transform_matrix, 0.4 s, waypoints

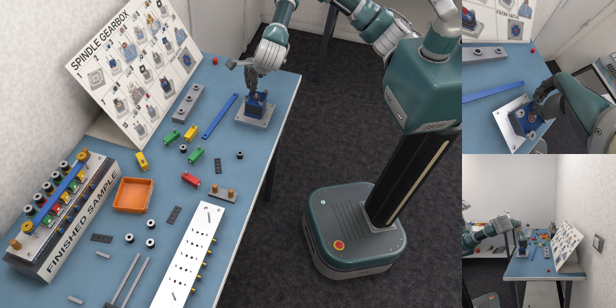R 493 -178 106, -1 1 -100, 4 -100 -1, 8, tips 14 34 124, 23 57 125, 6 57 125, -10 43 56, -22 42 51. Base. Camera 713 699 915, -11 -60 -79, -99 17 0
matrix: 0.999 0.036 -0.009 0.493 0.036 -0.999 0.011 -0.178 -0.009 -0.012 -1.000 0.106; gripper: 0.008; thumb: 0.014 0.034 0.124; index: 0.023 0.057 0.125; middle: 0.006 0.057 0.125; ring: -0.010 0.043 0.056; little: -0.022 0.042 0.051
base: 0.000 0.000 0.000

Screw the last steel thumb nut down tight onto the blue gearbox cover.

matrix: 0.615 -0.789 -0.009 0.495 -0.789 -0.615 0.009 -0.180 -0.012 0.002 -1.000 0.106; gripper: 0.000; thumb: 0.016 0.046 0.121; index: 0.022 0.054 0.124; middle: 0.006 0.055 0.123
